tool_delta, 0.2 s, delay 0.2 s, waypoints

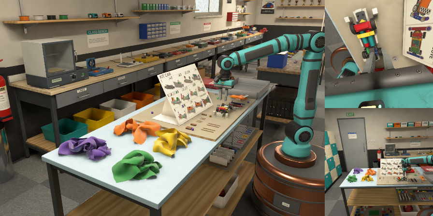R 375 526 1656, 1 100 0, -85 1 53, 22. Base. Camera 618, 0 33 94, 100 0 0

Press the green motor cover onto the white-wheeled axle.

R437534507499501499500 B500500500
